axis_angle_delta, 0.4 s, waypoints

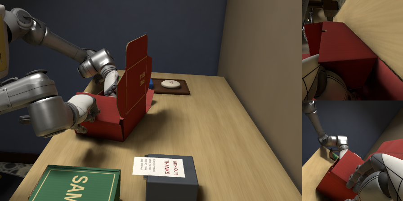R 624 -187 72, -1 58 -82, -1 82 58, 22, tips 15 32 134, 25 69 135, 7 70 134, -11 43 72. L 651 99 24, 80 1 -61, -2 100 0, 0, tips 17 -41 134, 26 -55 135, 7 -53 134, -11 -46 60. Base. Camera 1029 -963 473, -25 90 -35, 96 29 6

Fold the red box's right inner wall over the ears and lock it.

right position: 0.0 5.2 1.5; rotation: 1.00 0.02 0.00 6.2; gripper: 3.3; thumb: 0.0 -0.3 0.0; index: 0.0 0.9 0.0; middle: 0.0 0.8 0.2; ring: 0.0 0.0 0.0
left position: 0.0 -0.1 -0.7; rotation: -0.16 -0.68 -0.71 0.5; gripper: 0.0; thumb: 0.2 -4.1 -2.2; index: -0.6 1.9 -1.0; middle: -0.2 1.7 -1.1; ring: 0.0 0.0 0.0
base: 0.0 0.0 0.0
